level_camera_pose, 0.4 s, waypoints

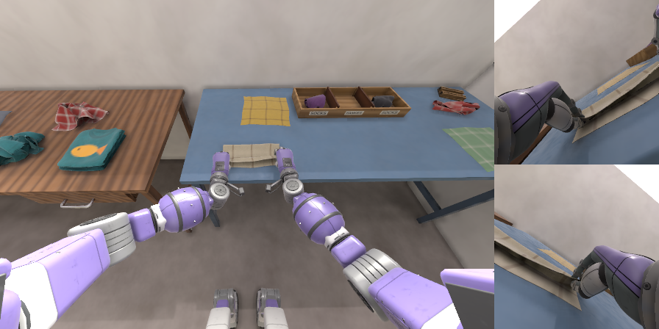R 135 576 462, -3 73 68, -2 -68 73, 0, tips 17 47 121, 22 57 125, 4 53 124, -12 52 122. L -91 576 446, -2 73 68, 3 68 -73, 0, tips 15 -41 125, 23 -50 126, 4 -50 125, -12 -47 122. Base. Head 0 54. Camera 600, 0 81 59, 100 0 0
R534644366497573568498432573000t500500500i500500500m500500500r500500500 L477644361498573568503568427000t500500500i500500500m500500500r500500500 B500500500 E500500

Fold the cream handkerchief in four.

R534644365497573568498432573000t500506498i499491497m500498499r500501500 L477644361499574567502567426000t502488495i498506497m500502498r500496500
